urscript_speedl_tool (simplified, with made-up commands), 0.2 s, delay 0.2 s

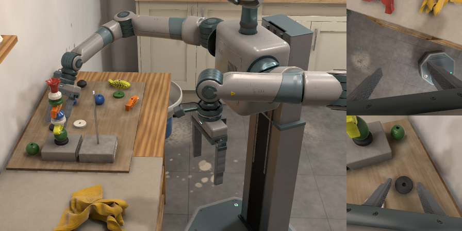R -487 1116 1761, -27 85 -46, -86 0 51, 72. L 96 870 1139, 0 100 0, -38 0 92, 128. Base. Camera 2018, 0 52 85, 100 0 0

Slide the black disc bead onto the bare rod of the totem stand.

right: speedl(in_tool([-0.001, -0.003, 0.004, 0.00, 0.00, 0.00]), a=5)
right: rq_move(111)
left: speedl(in_tool([-0.002, 0.000, -0.001, 0.00, 0.00, 0.00]), a=5)
left: rq_move(0)
set_base([0.000, 0.000, 0.00])
